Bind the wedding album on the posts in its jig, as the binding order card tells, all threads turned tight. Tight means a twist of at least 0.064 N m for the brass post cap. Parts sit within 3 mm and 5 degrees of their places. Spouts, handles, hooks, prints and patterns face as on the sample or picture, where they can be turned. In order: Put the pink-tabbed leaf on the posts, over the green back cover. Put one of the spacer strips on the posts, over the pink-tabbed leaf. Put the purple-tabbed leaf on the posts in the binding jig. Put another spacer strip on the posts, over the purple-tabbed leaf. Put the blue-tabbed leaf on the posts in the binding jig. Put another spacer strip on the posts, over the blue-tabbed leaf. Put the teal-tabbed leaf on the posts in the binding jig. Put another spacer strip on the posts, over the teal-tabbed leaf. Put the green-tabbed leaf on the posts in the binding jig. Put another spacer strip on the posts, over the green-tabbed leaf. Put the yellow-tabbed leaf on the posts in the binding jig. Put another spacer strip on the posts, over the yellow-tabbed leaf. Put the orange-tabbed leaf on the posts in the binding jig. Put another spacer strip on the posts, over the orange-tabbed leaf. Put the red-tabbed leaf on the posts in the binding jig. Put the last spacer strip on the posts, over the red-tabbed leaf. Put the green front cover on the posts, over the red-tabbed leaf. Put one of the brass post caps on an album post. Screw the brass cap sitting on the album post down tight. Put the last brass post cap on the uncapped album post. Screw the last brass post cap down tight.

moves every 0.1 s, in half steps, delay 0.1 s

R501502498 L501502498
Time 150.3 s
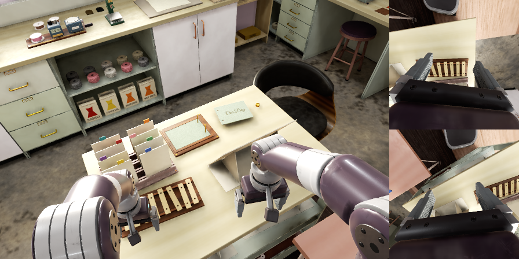C548 R527673335499600501401499484094e550583279 L447693331500600500401500485094e455588283

B498502497
B491506488
B482512476
B473518465
B465525454
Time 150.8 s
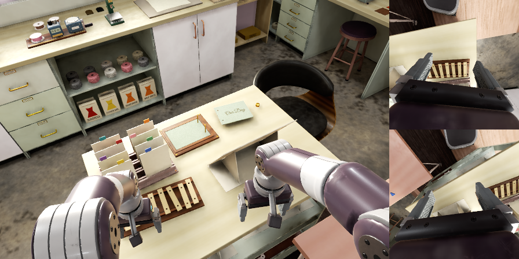C548 R529674329499600500401499489094e549583274 L449694330500600500401500490094e454588281

B458531444
B453535436
B449538430
B446541426
B444543423
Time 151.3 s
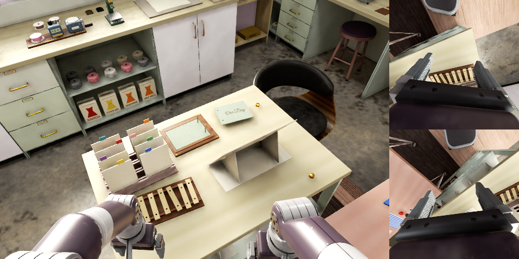C548 R530673292499600501401499514094e536583233 L452693313500600500401500514094e446589265

B444543423
B445541425
B449539429
B452536435
B458531443
